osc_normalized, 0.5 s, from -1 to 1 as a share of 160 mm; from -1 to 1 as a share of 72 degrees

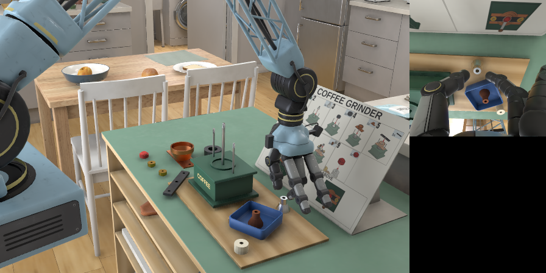R 745 -21 861, -1 -1 -100, -22 -98 1, 33, tips 0 -29 176, 30 125 157, 0 27 178, -30 123 158. Camera -69 -703 1445, 58 71 -39, 78 -63 0

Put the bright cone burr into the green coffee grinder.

[0.002, 0.001, -0.073, 0.001, -0.007, -0.003, 0.65, 0.000, 0.027, 0.000, 0.000, 0.000, 0.000, 0.000, -0.024, -0.001, 0.000, 0.000, 0.000]
